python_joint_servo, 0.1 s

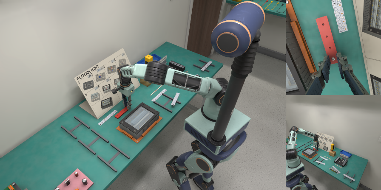R joints -62 62 -53 93 59 57 67, 509 243 32, -1 1 -100, 98 18 0, 20. Torso joints 368. Base. Camera -361 816 1112, 56 -46 -69, -64 -77 -1
arm.servo_j([-1.074, 1.087, -0.924, 1.624, 1.026, 0.987, 1.173])
arm.gripper.move(0.020)
torso.move(0.368)
base.move(0.000, 0.000, 0.000)

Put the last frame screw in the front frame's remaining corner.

arm.servo_j([-1.074, 1.093, -0.927, 1.614, 1.018, 0.997, 1.183])
arm.gripper.move(0.007)
